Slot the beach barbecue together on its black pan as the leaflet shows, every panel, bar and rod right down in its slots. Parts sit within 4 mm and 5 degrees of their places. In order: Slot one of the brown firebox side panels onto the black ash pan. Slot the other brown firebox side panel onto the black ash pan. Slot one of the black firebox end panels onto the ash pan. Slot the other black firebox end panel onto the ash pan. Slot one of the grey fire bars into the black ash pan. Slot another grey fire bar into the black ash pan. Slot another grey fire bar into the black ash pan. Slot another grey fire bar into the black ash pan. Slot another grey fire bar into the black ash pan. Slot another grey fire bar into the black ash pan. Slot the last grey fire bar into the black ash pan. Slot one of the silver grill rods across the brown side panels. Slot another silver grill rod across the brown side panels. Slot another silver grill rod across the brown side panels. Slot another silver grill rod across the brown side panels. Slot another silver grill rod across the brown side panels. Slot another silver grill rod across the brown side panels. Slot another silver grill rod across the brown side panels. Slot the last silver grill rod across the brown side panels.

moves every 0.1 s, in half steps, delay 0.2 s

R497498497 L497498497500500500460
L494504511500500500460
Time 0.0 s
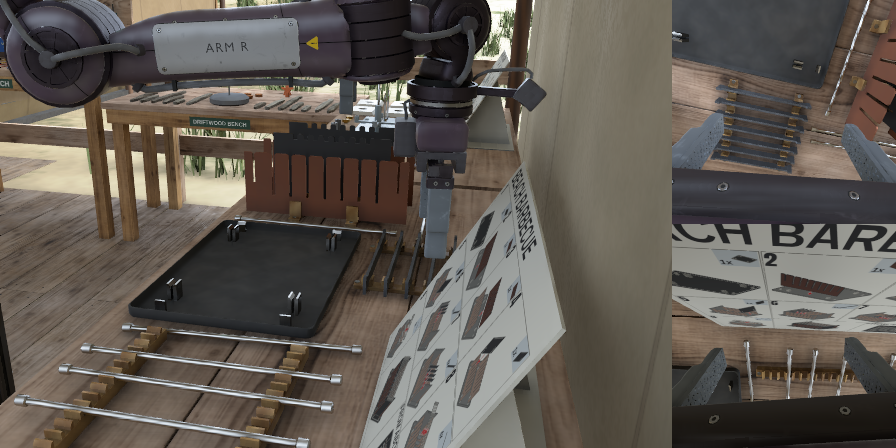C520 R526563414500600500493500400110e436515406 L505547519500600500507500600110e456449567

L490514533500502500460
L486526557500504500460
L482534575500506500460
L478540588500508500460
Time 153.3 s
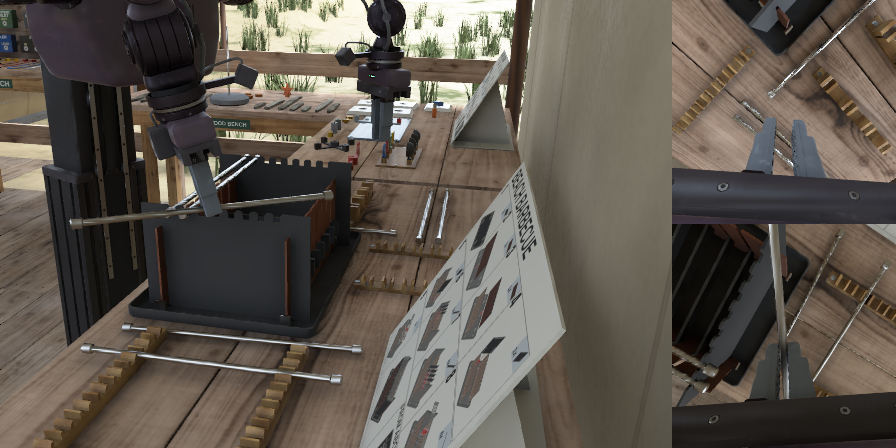C520 R461569450521597510545500411007e377491417 L521567549500600500451500587014e513474618

R500498613500446500500e579490503
R499500612500446500500
R499500612501446501500
R499502609501448501500
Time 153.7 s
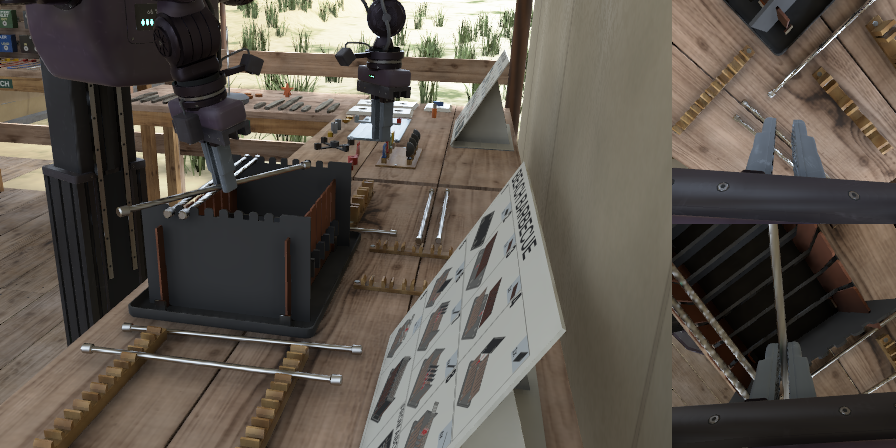C520 R461569475515597518578500437007e392490417 L521567549500600500451500587014e513474618

R499502600500452500500
R497504576501462499500
R496506552501474499500
R496504524501486499500
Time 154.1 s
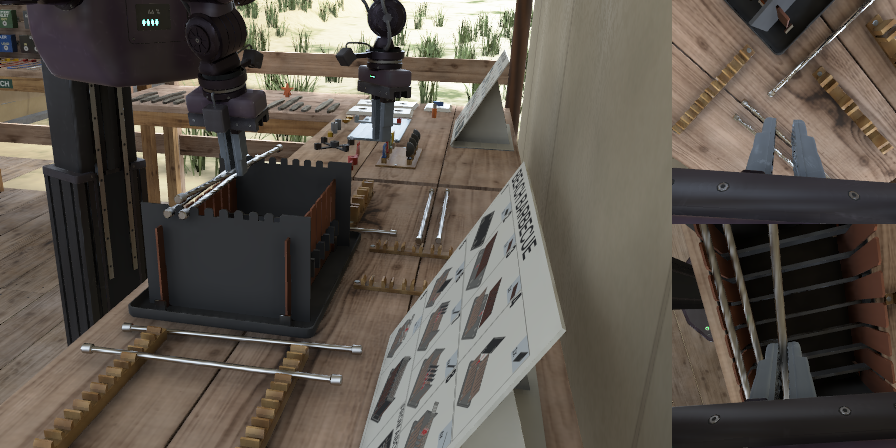C520 R461569498506597522596501472007e413490422 L521567549500600500451500587014e513474618

R497500506
hold
hold
hold
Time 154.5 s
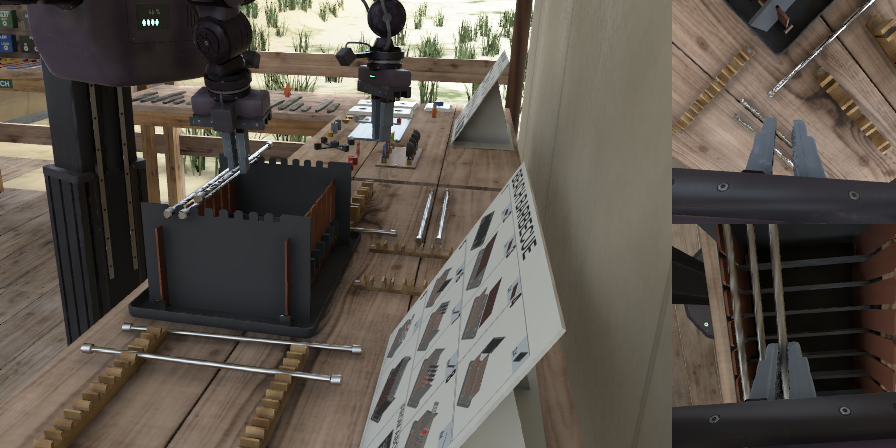C520 R461570503504597523598500481007e420491425 L521567549500600500451500587014e513474618

hold
hold
R496500499
hold
R496498499
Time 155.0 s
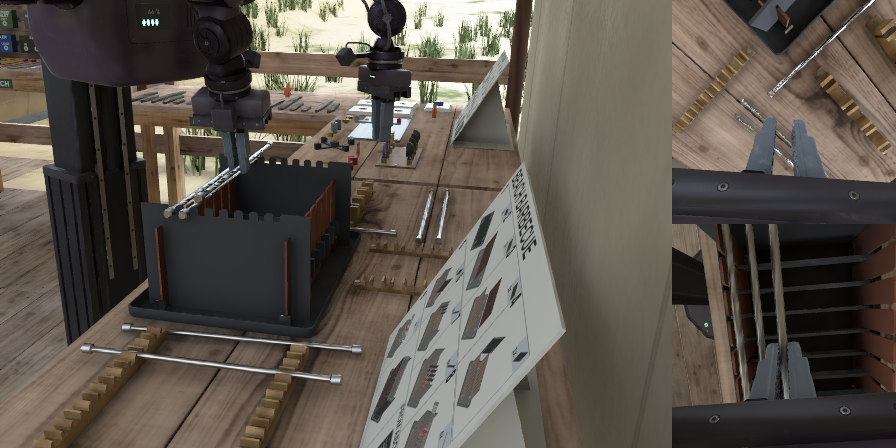C520 R461570503504597523598500480007e420491425 L521567549500600500451500587014e512474619

hold
hold
R496508499
R496518499
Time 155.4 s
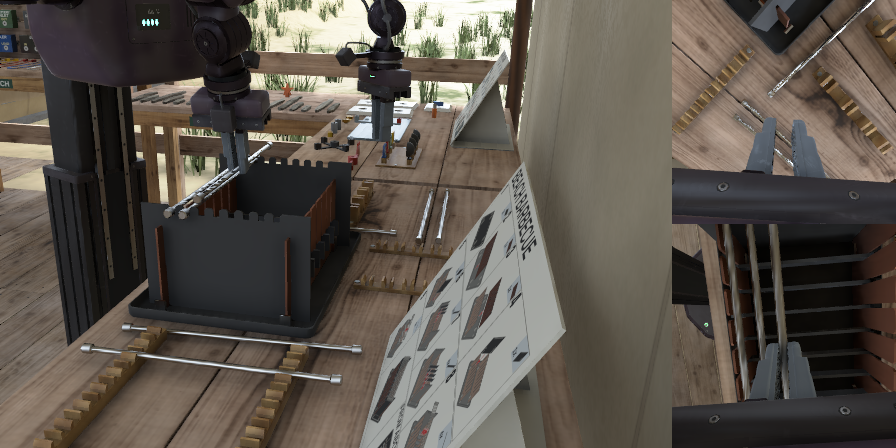C520 R461571502504597523598500480007e419491425 L521567549500600500451500587014e512474619

R496520499
R497516500e503502503
R497516500
R497514500
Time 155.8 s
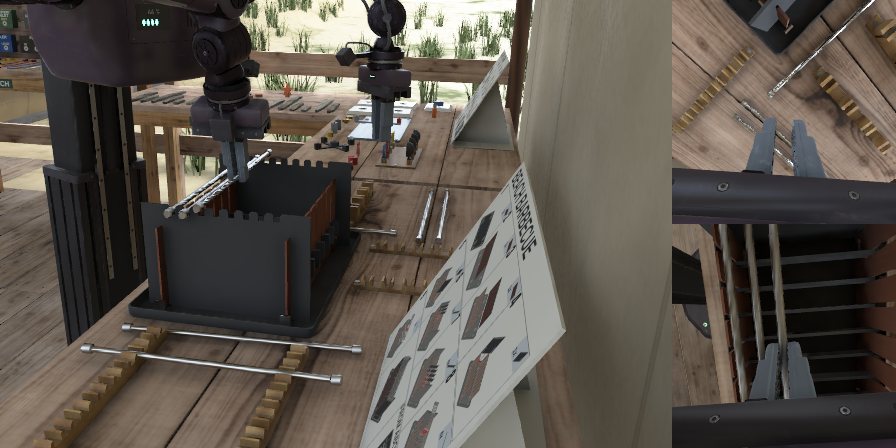C520 R461574502504597523598500480007e419493425 L521567549500600500451500587014e512474619

R497508500500500500500
hold
hold
R497500500500500500510
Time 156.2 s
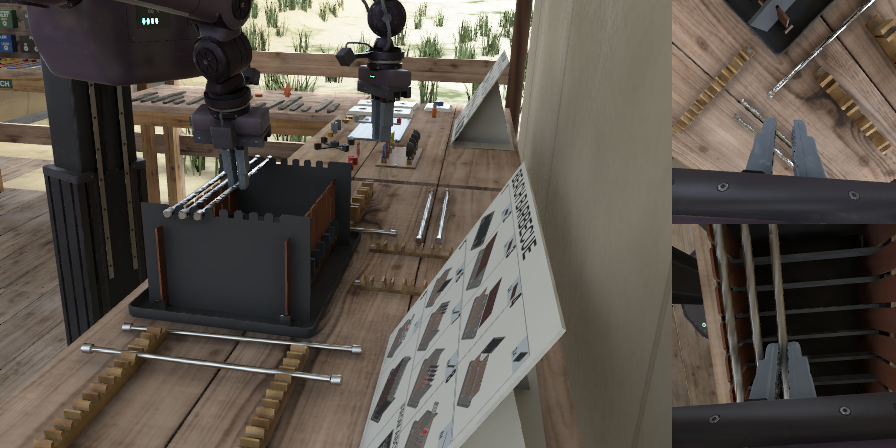C520 R461577502504597523598500480007e420494425 L521567549500600500451500587014e513474618

R497500500500500500505
hold
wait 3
R496486499500502500510
R497466497
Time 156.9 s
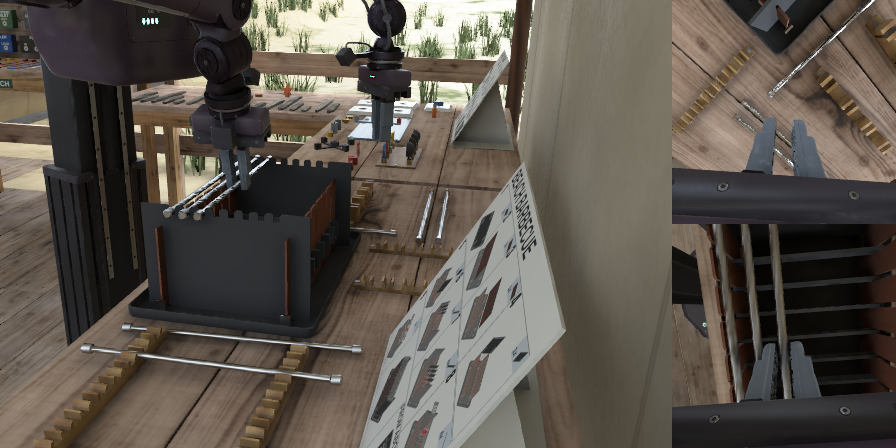C520 R461577502504597523598501480012e420494425 L521567549500600500451500587014e513474618

R498458473499514499500
R498468436500536500500
R500480409500552500500
R498488397500556500500
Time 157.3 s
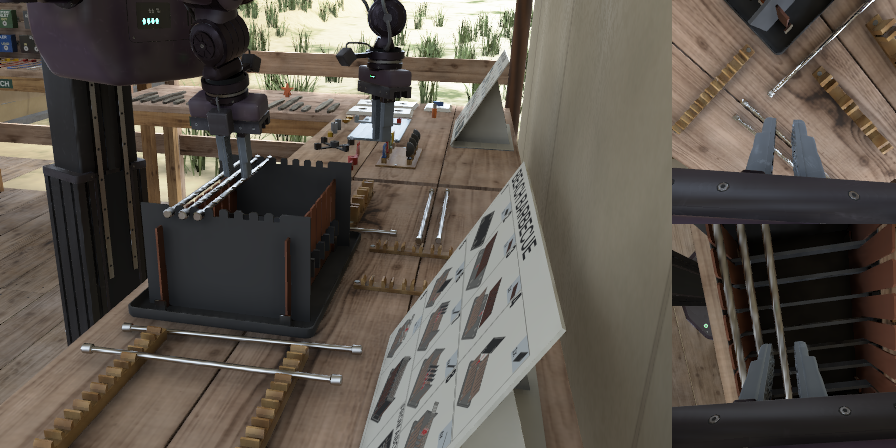C520 R461571498506597522596500472022e417491424 L521567549500600500451500587014e513474618

R498494394500558500500
R500498395500560500500e418498486
R500498398500558500500
R501498397499558499500
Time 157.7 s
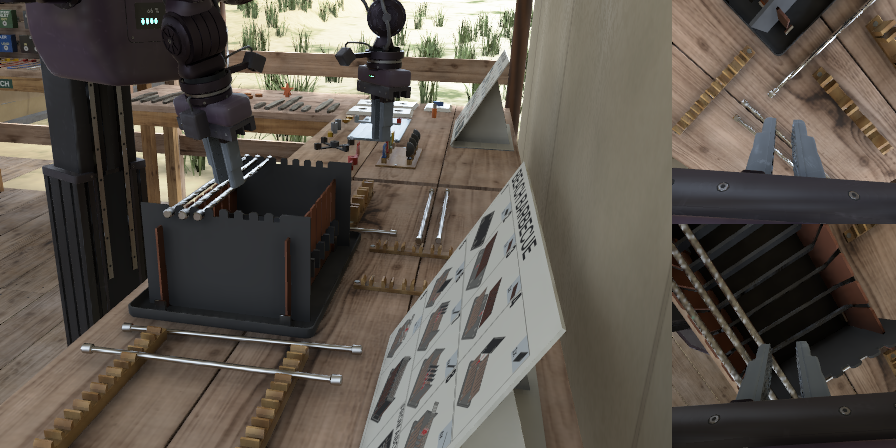C520 R461568475515597518575501433022e397491417 L521567549500600500451500587014e513474618

R500502395499558499500
R498502394500558500500
R497506395500558500500
R498512397500558500500
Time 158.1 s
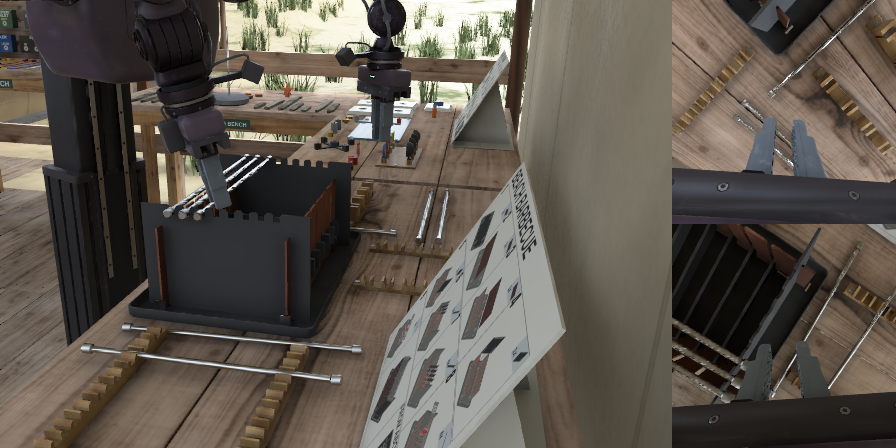C520 R462569452522597509538500407022e381491416 L521567549500600500451500587014e513473618

R501522402499554499500
R500536412497550500500
R497544435499538501500
R498542465500520500500
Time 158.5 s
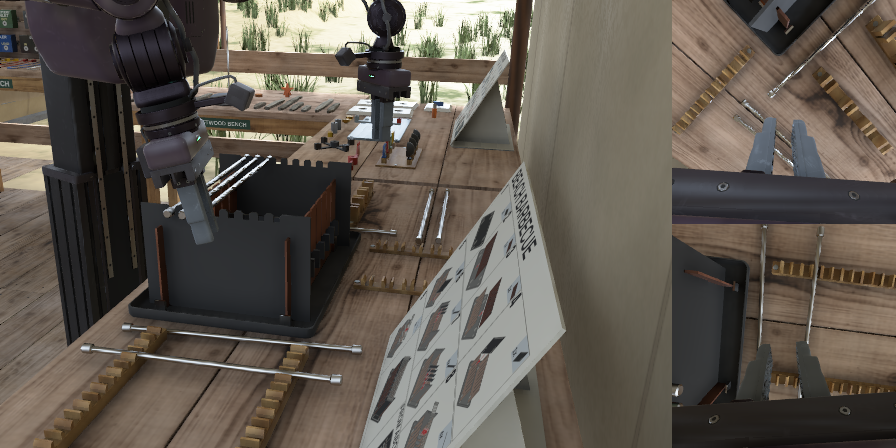C520 R462573429524597499496501400022e374493417 L521567549500600500451500587014e513473618

R499530487499508499500e507504499
R499512499
hold
hold
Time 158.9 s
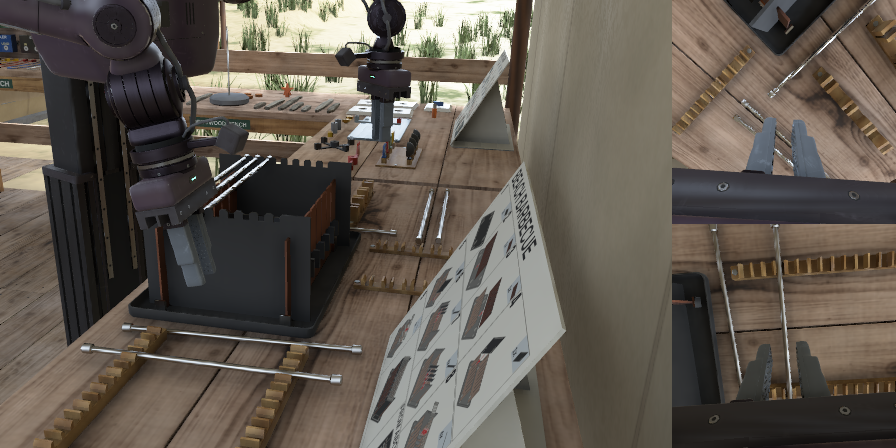C520 R462581422523597496481500402022e374495417 L521567549500600500451500587014e513474618

hold
R499518501
R499540501
R499562501
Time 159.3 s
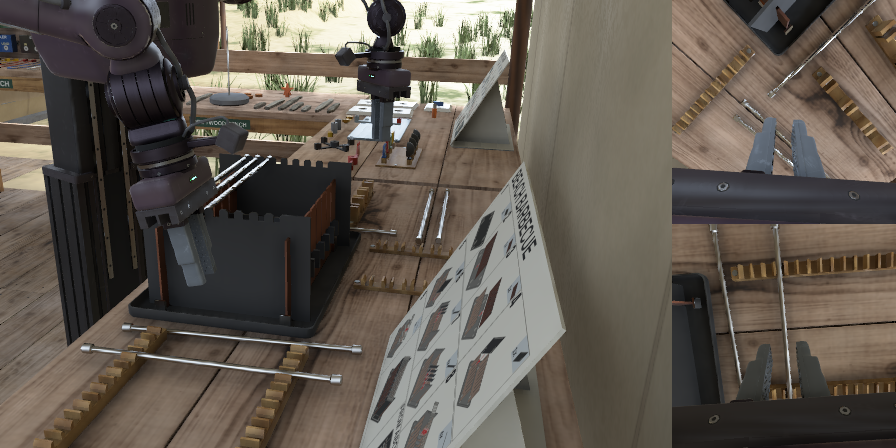C520 R462581422524597495481500402022e374495417 L521567549500600500451500587014e513474618

R499576501
R499584504
R499582501e530528501
R499570501e525518500
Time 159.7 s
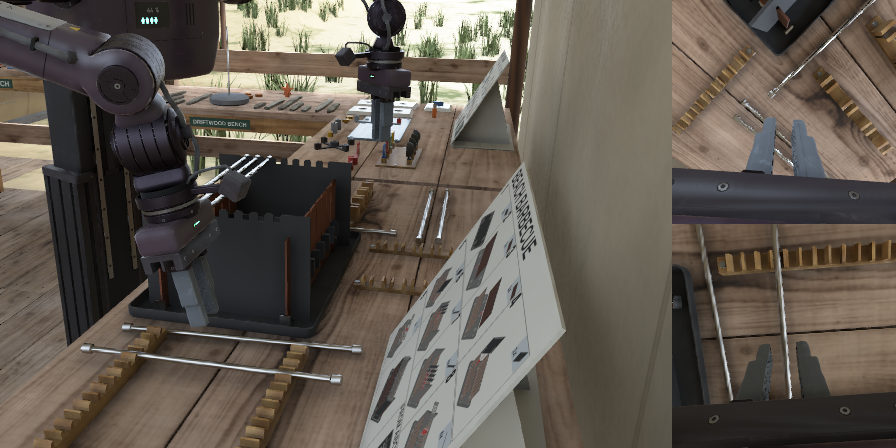C520 R462596422523597496481500402022e377499417 L521567549500600500451500587014e513474618

R497550503500500500478e518518501
R497526503
R499510501
hold
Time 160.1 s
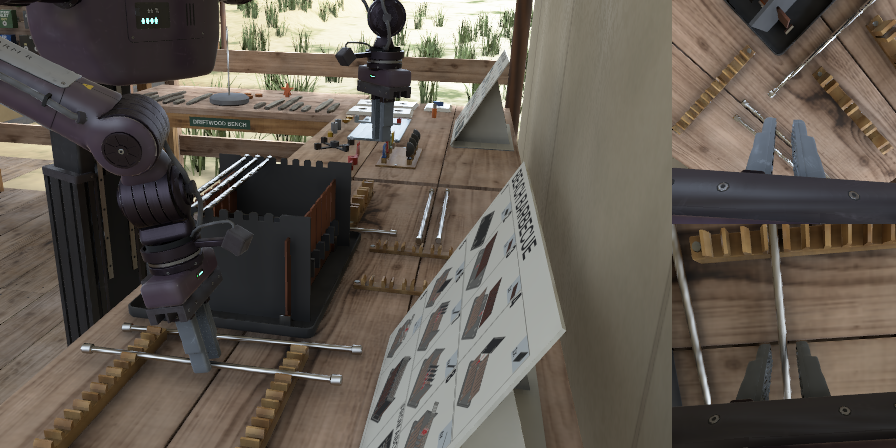C520 R462610422523597496481500402022e381504417 L521567549500600500451500587014e513474618

hold
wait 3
R499474501
R499448501
R501422504499498499500
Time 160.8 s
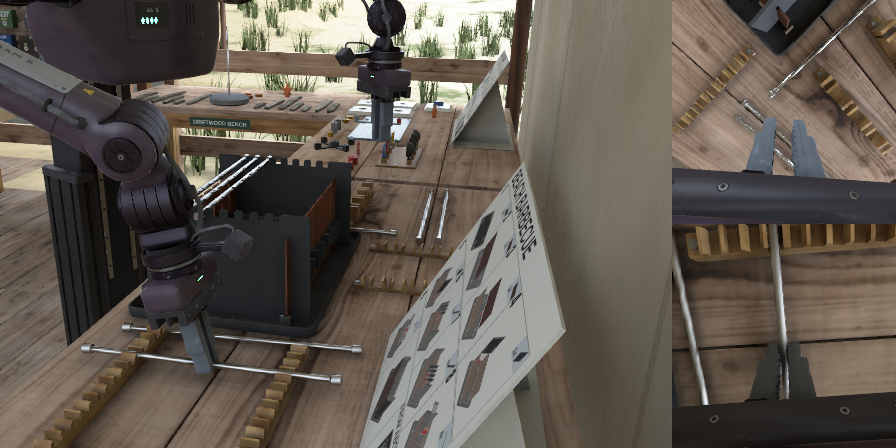C520 R462611422523597496481500402007e382505417 L521567549500600500451500587014e513474618

R499406510500494500500
R500396523500488500500e487466499
R502396538500480500500e493466499
R503406557500468500500e500468497
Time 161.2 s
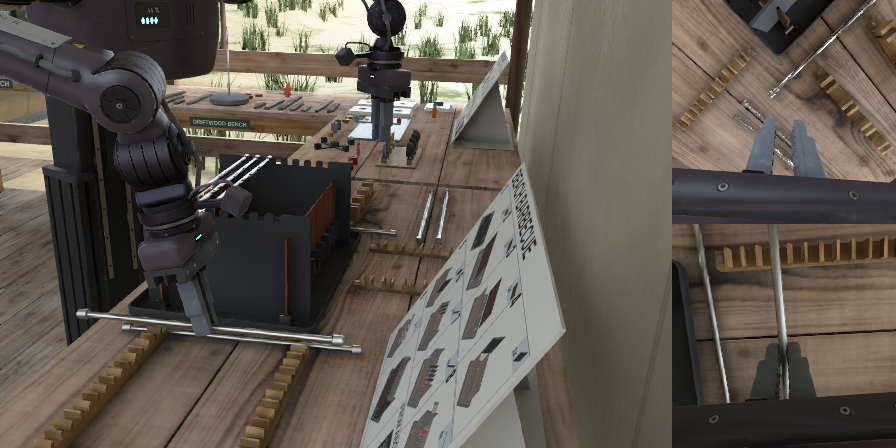C520 R462596423523597496483500401007e377500417 L521567549500600500451500587014e513474618

R506418574500458500500
R506436590500450500500
R506456605501444501500
R506474610501440501500
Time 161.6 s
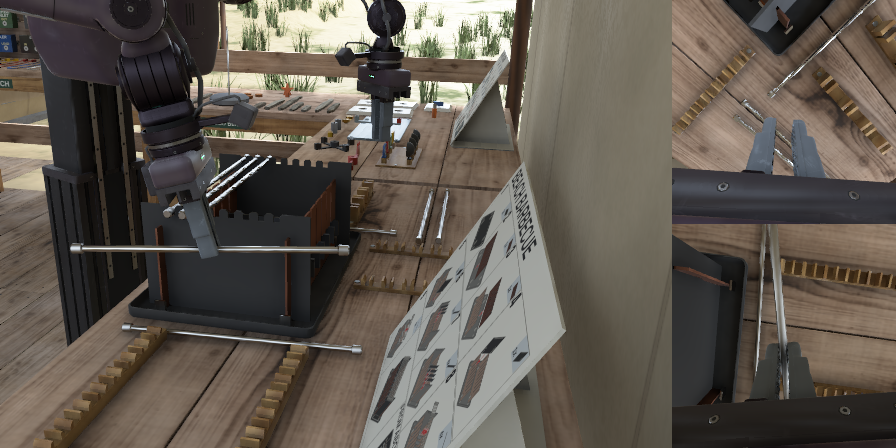C520 R463575435524597501506500400007e376493417 L521567549500600500451500587014e513474618

R505486612500436500500
R505494612500436500500e566488501
R505498612500438500500
R503498610500438500500
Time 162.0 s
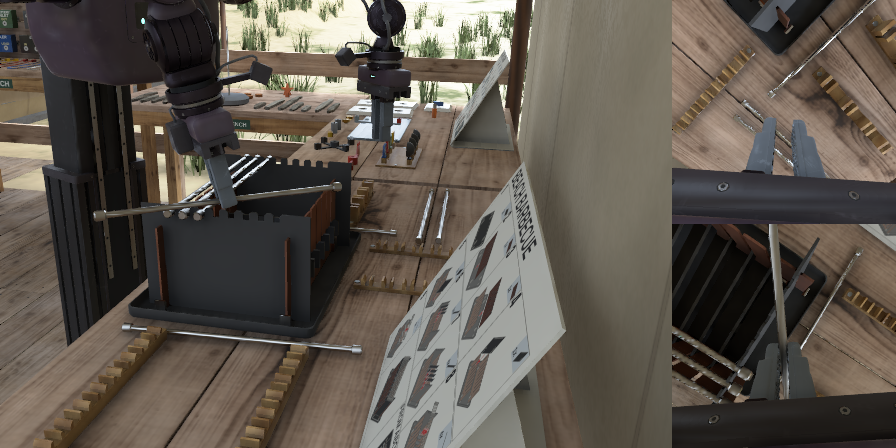C520 R464569458520597511550500413007e386491416 L521567549500600500451500587014e513474618

R503500610501438499500
R503502607503442500500
R500502599501446501500
R500506576500456500500
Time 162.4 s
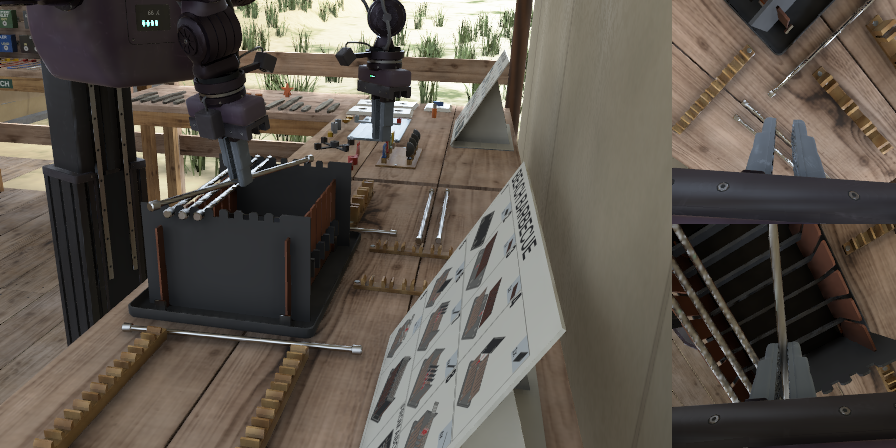C520 R466569483512597519585500447007e405489419 L521567549500600500451500587014e512474619

R499508552501470499500
R497504525501484499500
hold
hold
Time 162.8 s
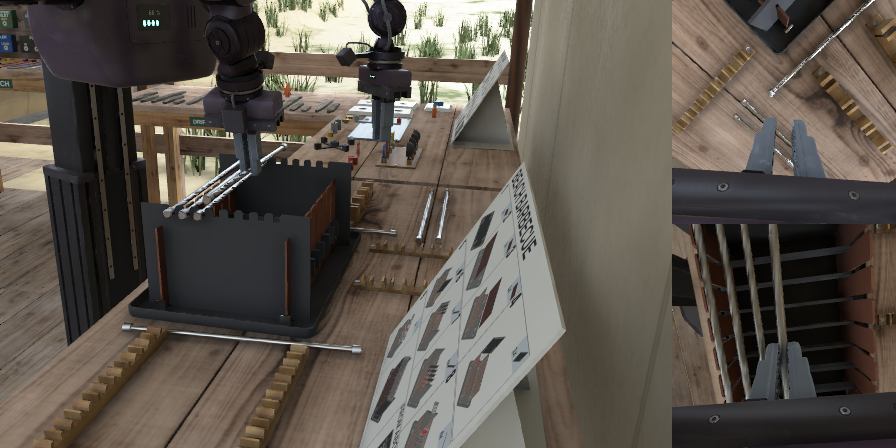C520 R466570500505597523598501478007e421490426 L521567549500600500451500587014e512474619

hold
R499508499500502500500e503496503
R499518499e503506503
R497520500e501510499
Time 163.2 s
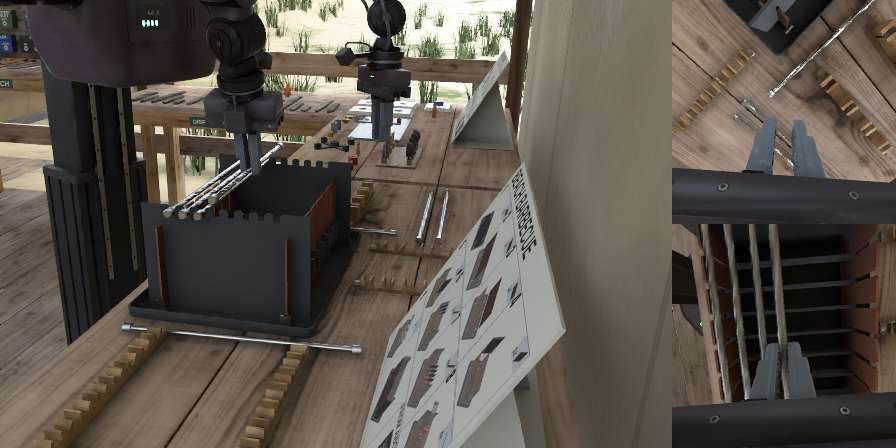C520 R466571501504597523598500481007e421490426 L521567549500600500451500587014e512474619

R496518499
R496516499
R497514500
R497506500
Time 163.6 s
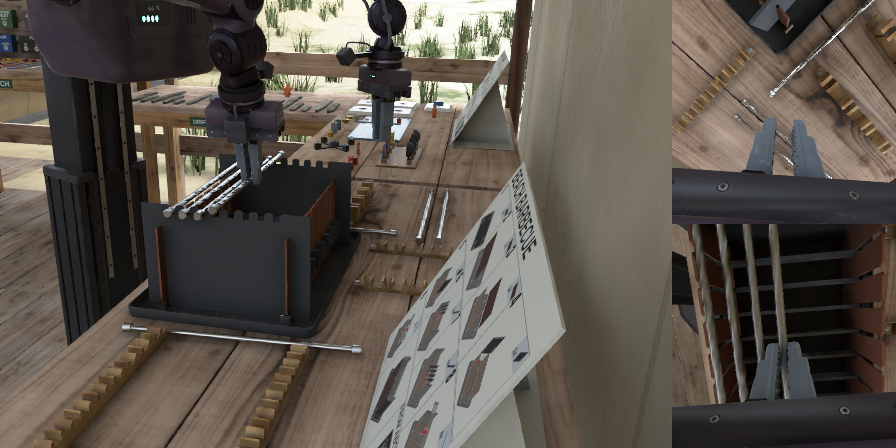C520 R466575501504597523598500480007e422491426 L521567549500600500451500587014e513473618

hold
R497500500
hold
R497500500500500500510
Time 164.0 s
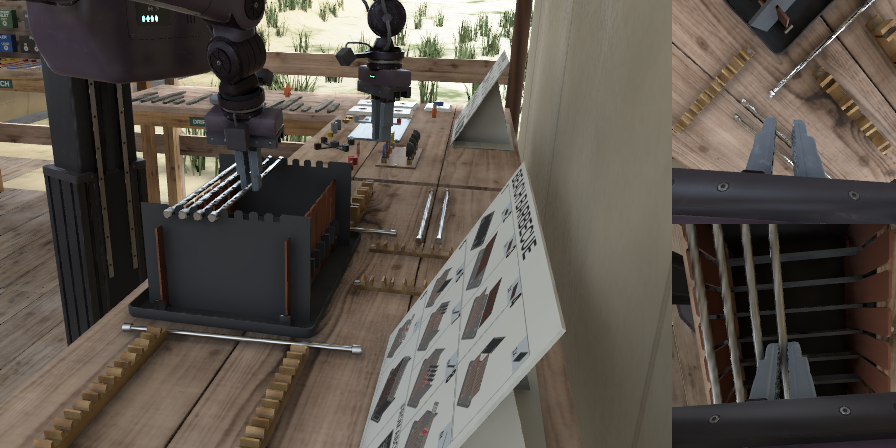C520 R466577501504597523598500480007e422493426 L521567549500600500451500587014e513473618

R499500499500500500505
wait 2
R497500500
hold
R497496500500500500510
R496476499499502499500
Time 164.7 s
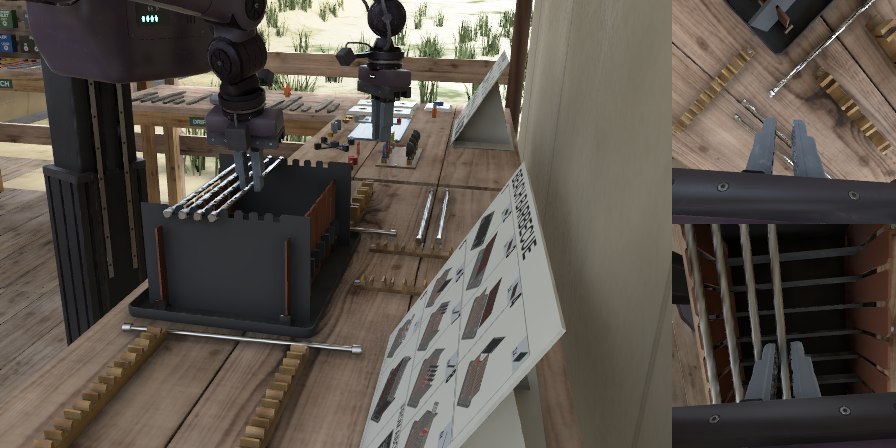C520 R466577501504597523598501480012e422493426 L521567549500600500451500587014e513473618

R497458492499506499500
R498460467497524503500
R498474439494544506500e462462482
R498484425494554506500e458462486
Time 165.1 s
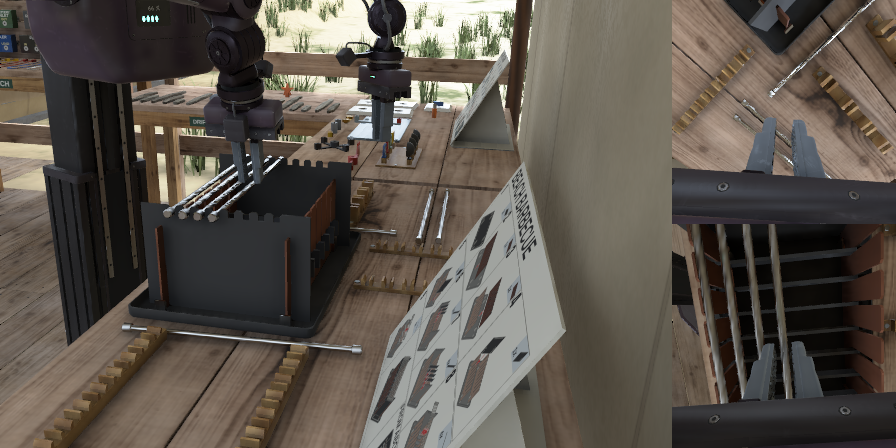C520 R466572500505597522598500478022e421491426 L521567549500600500451500587014e513473618

R498492422494558509500e459480485
R497498424494558509500e463476489
R497500424496558510500e467482490
R497498424496556510500e466488489
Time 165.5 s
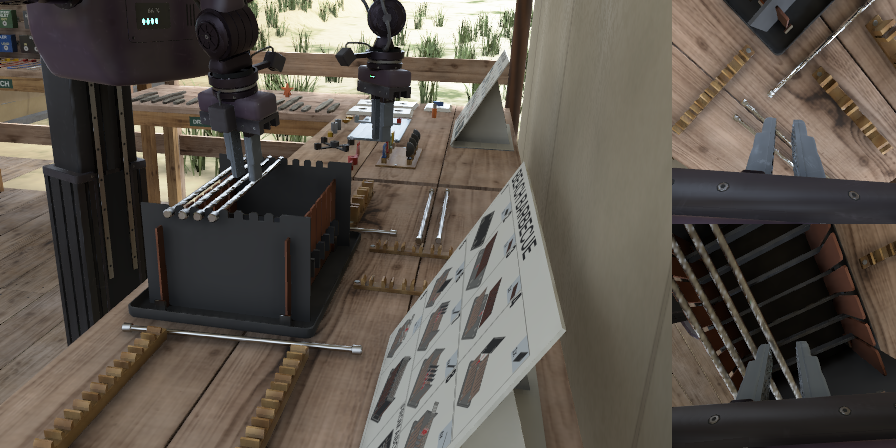C520 R467569485507598516582503443022e412484422 L521567549500600500451500587014e513474618

R495500425499556510500e473484496
R495500425499558510500e472484494
R498500425499558510500
R497508426501556510500
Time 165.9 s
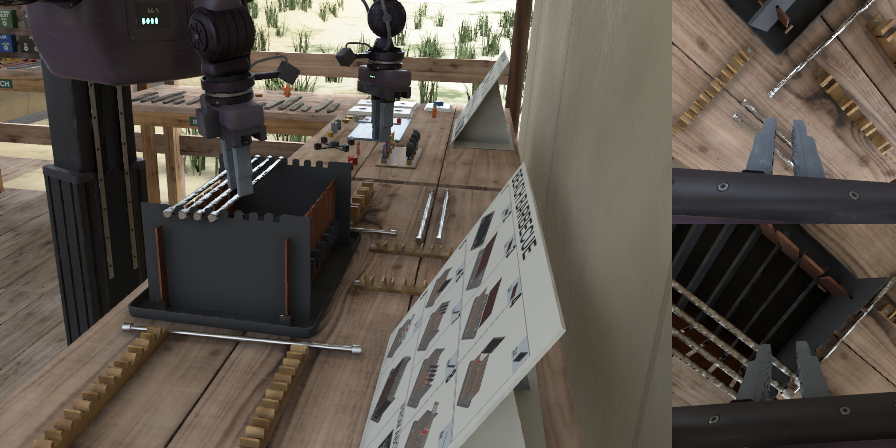C520 R466569468506599510549506413022e404480420 L521567549500600500451500587014e513474618

R495520428503556508500
R496542436501550507500
R497560449501540507500
R498556470501524504500e511520500
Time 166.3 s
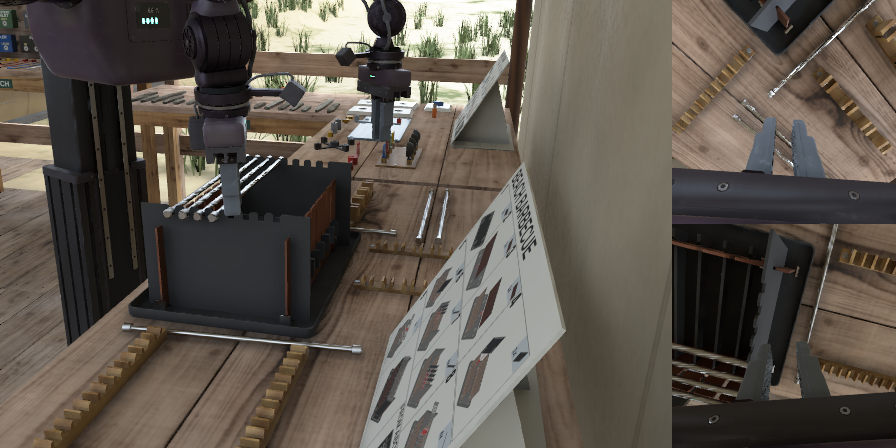C520 R466571452503599510506510401022e398482418 L521567549500600500451500587014e513474618

R499544487500510500500
R499522499
hold
R499498501500500500500
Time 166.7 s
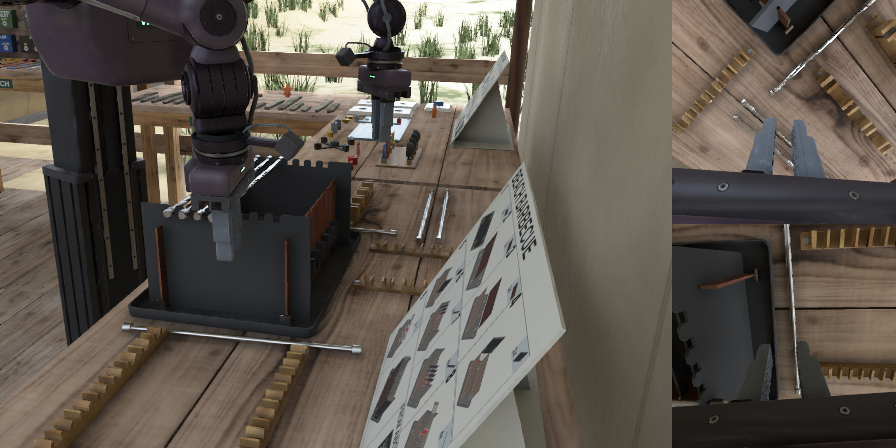C520 R466583444501599511485511402022e399487418 L521567549500600500451500587014e513474618

hold
hold
R499518501
R497540503
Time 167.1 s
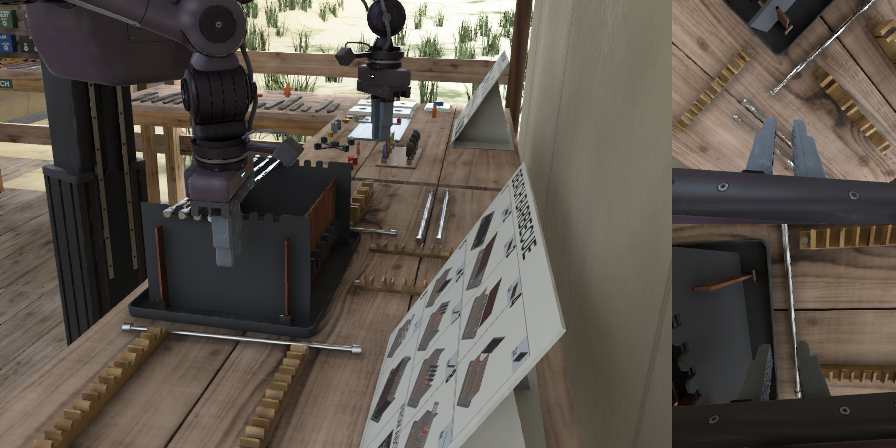C520 R466584444501599510485510402022e399487418 L521567549500600500451500587014e513474619

R496562501
R497578500
R497584500
R499582501e525534508
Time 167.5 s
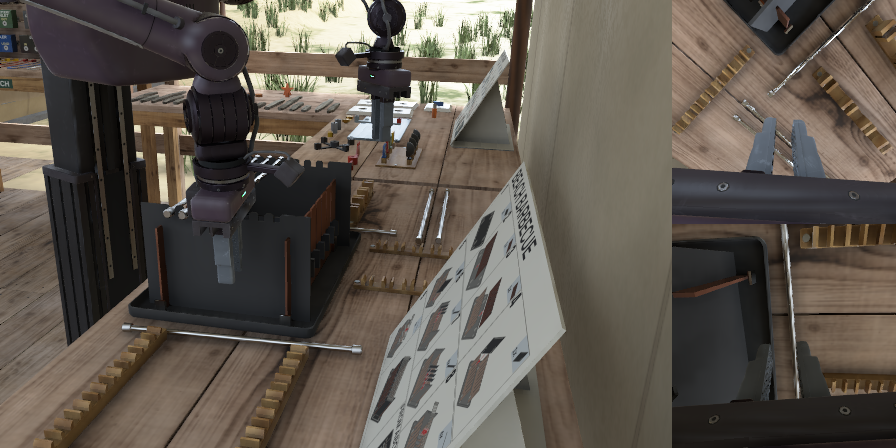C520 R466592444501599511485511402022e401491418 L521567549500600500451500587014e513474618

R499568501
R499550501499500499478
R496528501
R497510500
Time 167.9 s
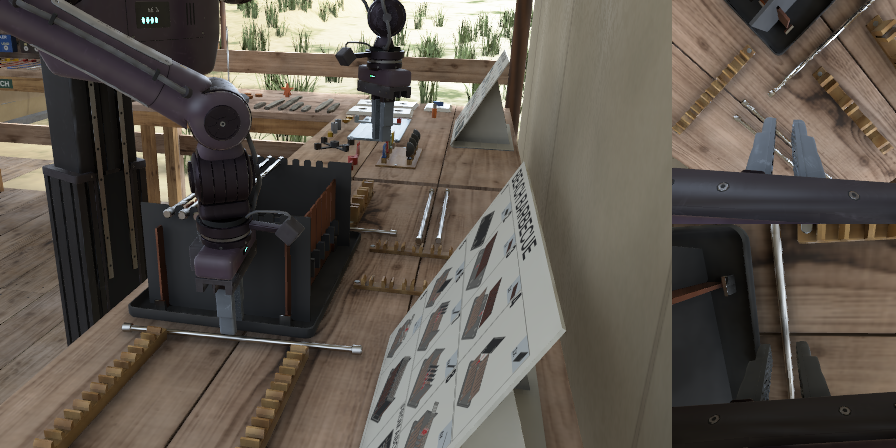C520 R466610444501599511485511402022e406499420 L521567549500600500451500587014e513474618

hold
hold
hold
hold
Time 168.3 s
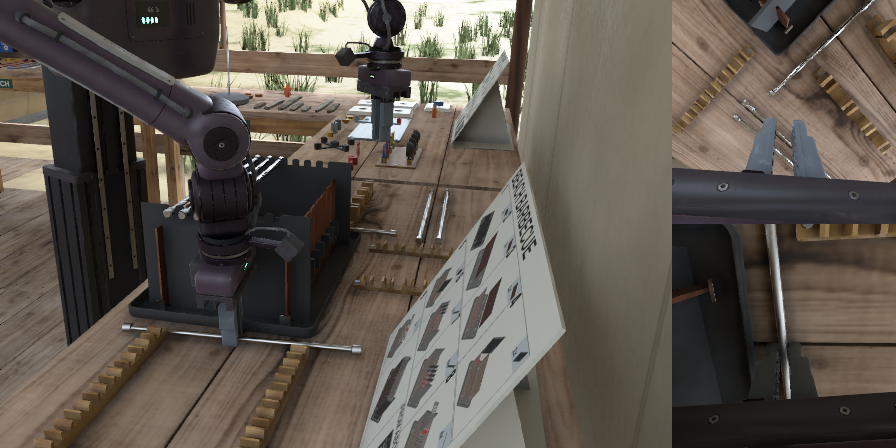C520 R466614444501599510485510402008e407501420 L521567549500600500451500587014e513474618

hold
R499476501
R499452501
R499434501
R497422503500498500500
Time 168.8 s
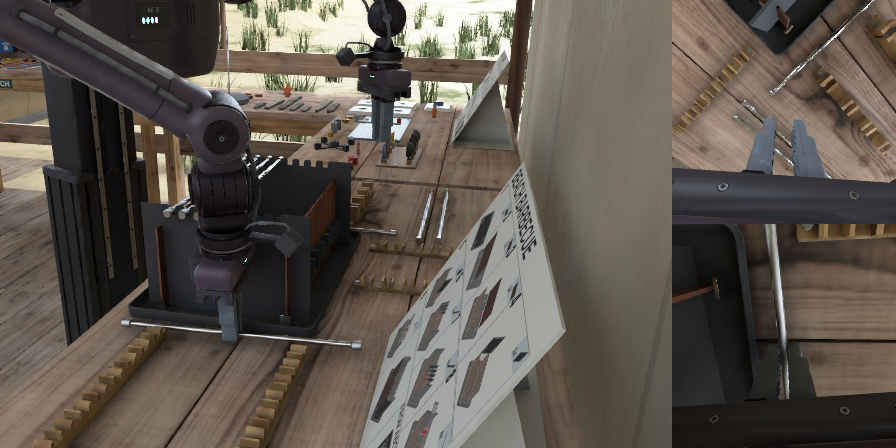C520 R466611444501599510485510402007e406501420 L521567549500600500451500587014e513474618

R499410504500496500500e486454494
R500400508500492500500e490450499
R500396517500486500500e493452501
R499400527500480500500e499454504
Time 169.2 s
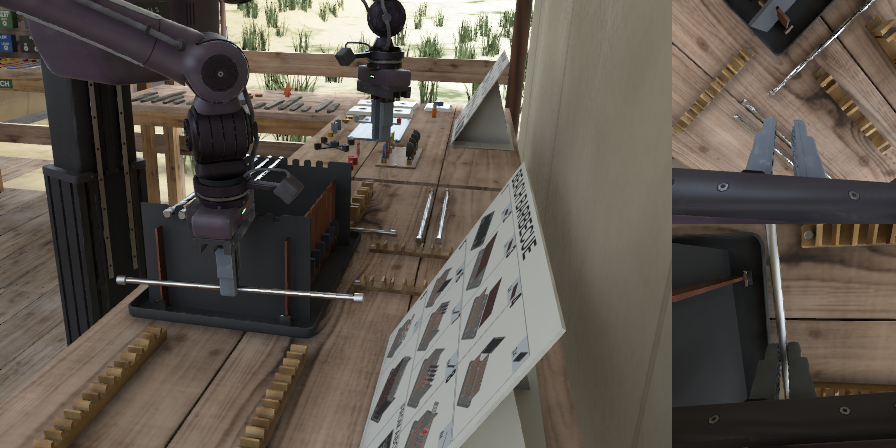C520 R466593445501599510487510401007e402493418 L521567549500600500451500587014e513474618

R502410541499468501500e517446511
R503424557497454500500e534440520
R504452566496446499500e541454521
R505478572496444499500e551474522
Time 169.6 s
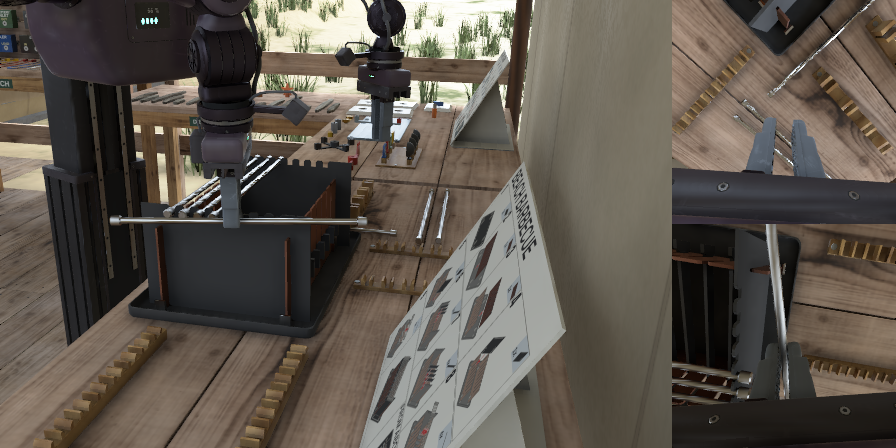C520 R467572452499600509508509401007e401481419 L521567549500600500451500587014e513474618

R505494572497442500500e559488525
R506502571496442499500e558488527
R505504572497442497500e555488529
R505502572499442496500
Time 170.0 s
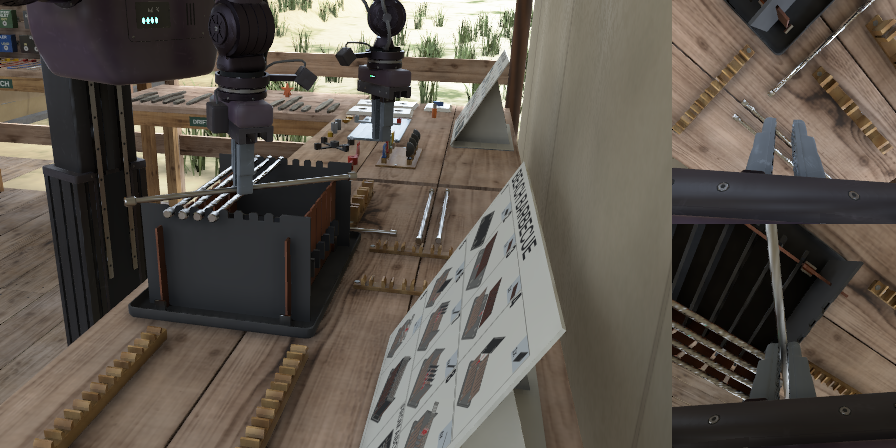C520 R468568467496600505550506413007e411474424 L521567549500600500451500587014e513474618

R505502572499442496500
R505504572499442496500
R506504568499444496500
R504504564499450496500
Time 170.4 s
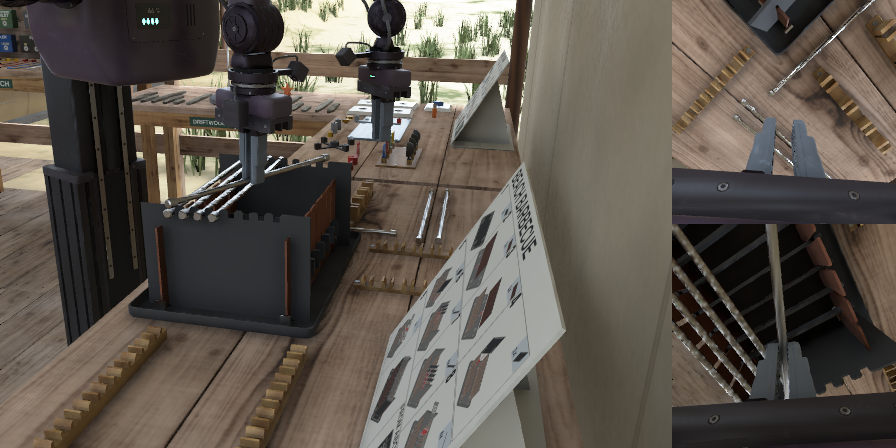C520 R470569484498600501583503444007e423471431 L521567549500600500451500587014e513474618

R502504549500460497500e535492535
R500502534500472497500
R499500516501486499500
R497498503500496500500
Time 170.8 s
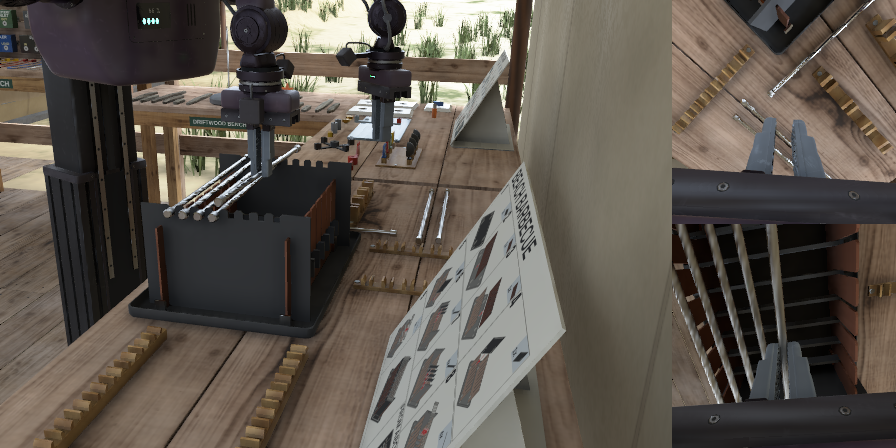C520 R471570496500600500597500476007e433470440 L521567549500600500451500587014e513474618

hold
hold
R497508500
R497518500
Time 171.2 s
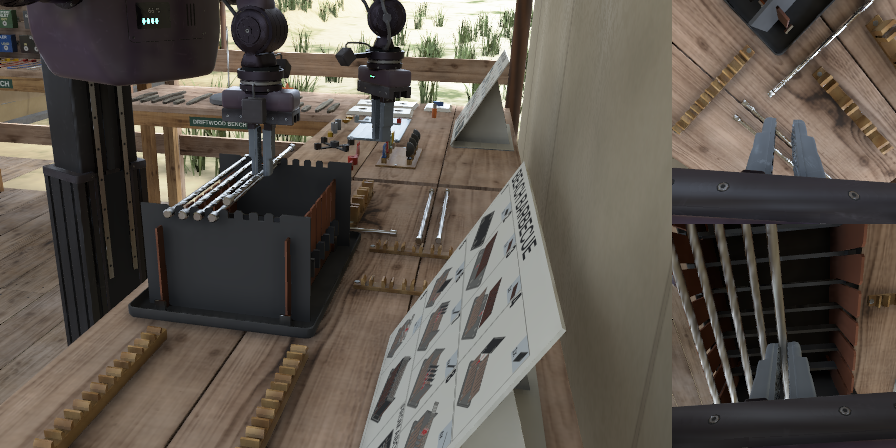C520 R471570497500600500598500480007e435470441 L521567549500600500451500587014e513474618

R496520499
R499518499
R499516499
R496514499
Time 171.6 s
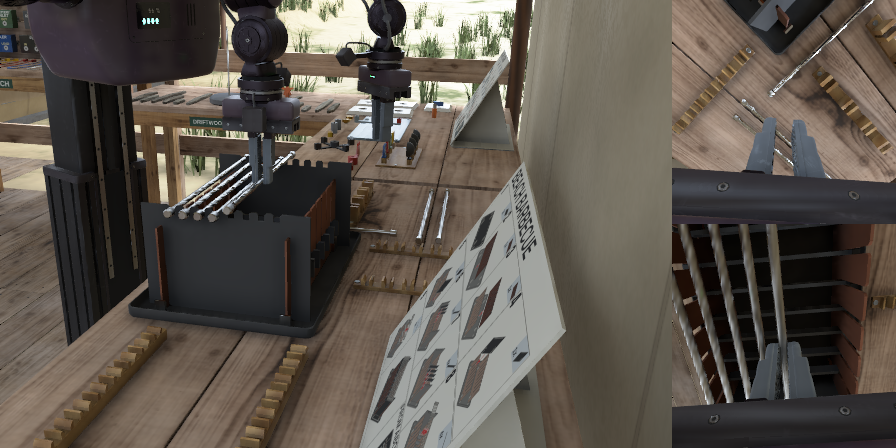C520 R471574497500600500598500480007e436472441 L521567549500600500451500587014e513474618

R497508500
hold
hold
hold
R497498500
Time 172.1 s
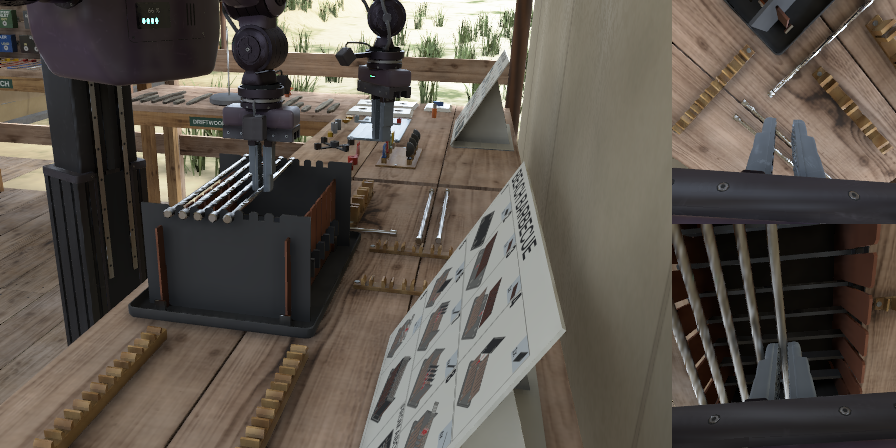C520 R471577497500600500598500480007e437474441 L521567549500600500451500587014e513474618

hold
hold
hold
R497500500500500500510
R497500500500500500505
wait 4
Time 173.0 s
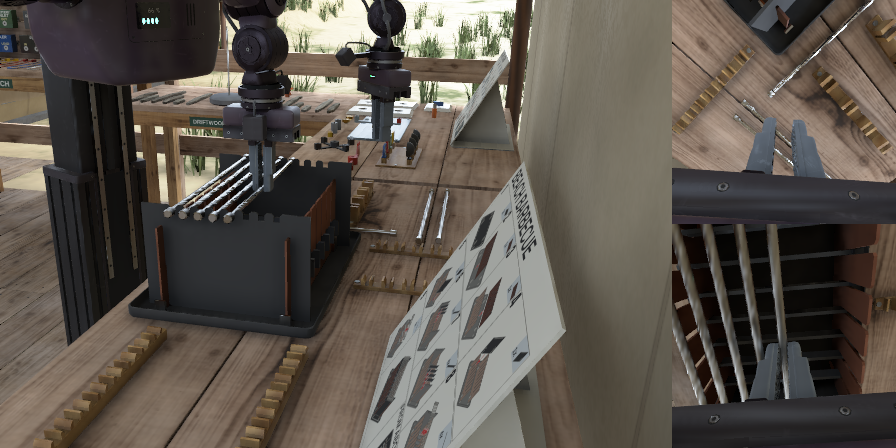C520 R471577497500600500598500480012e437474441 L521567549500600500451500587014e513474618

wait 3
R494476497 L492502500501488499508
R489456489 L486504503503472497500
R465460465 L480506506503460497500
R439474439 L475508506504450496500
